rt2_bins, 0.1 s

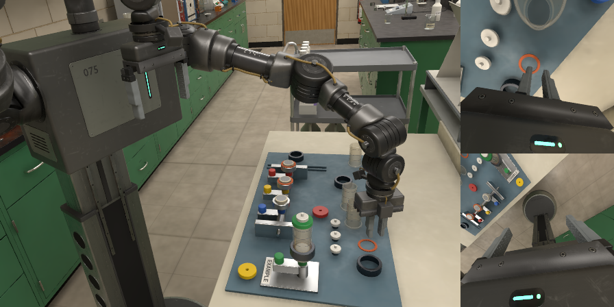R 315 -33 496, 0 0 -100, 0 -100 0, 110. L 633 341 53, 0 0 -100, 71 71 0, 21. Camera 873 -484 738, -58 67 -46, 78 62 -9

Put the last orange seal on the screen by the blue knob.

0 128 128 128 128 128 128 0 128 128 123 128 128 128 207
